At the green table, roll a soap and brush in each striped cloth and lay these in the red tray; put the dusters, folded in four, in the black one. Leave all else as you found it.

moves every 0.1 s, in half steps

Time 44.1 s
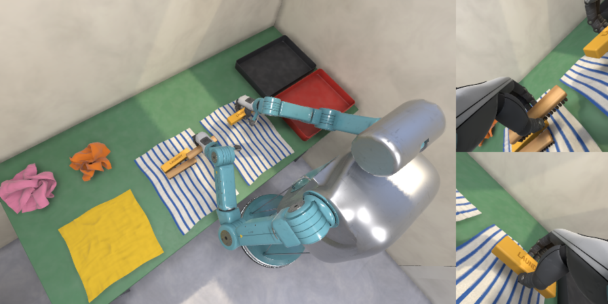C566 R549758410497600504437495578032t515520624i521567626m504568625e637728392 L506755363491599511562514423026t515474624i521433625m504434626e539740273

hold
hold
hold
hold
hold
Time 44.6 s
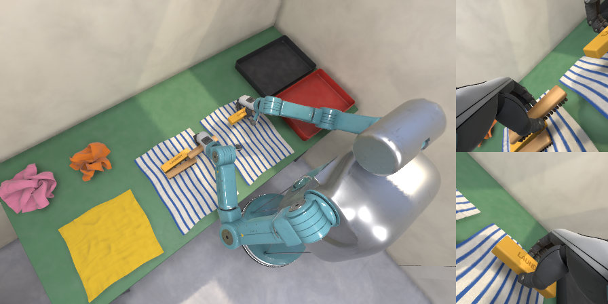C566 R549758410497600504437495578032t515520624i521567626m504568625e638728392 L506755363491599511562514423026t515474624i521433625m504434626e539740274

R498514501t501517497
R496534500
R494550501
R495558503
R495560503500498500500
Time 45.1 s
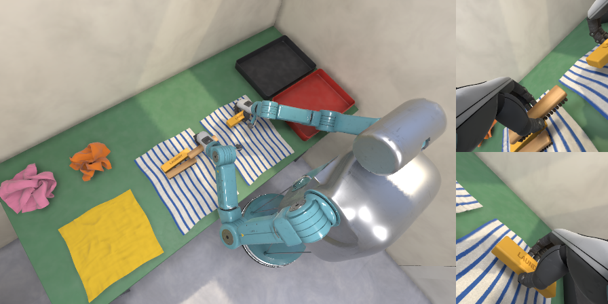C566 R548768411497600504437495578032t515520625i521567626m504568625e638730390 L506755363491599511562514423026t515474624i521433625m504434626e540740274

R495554503
R497544499
R499536498
R500528500
R501520502
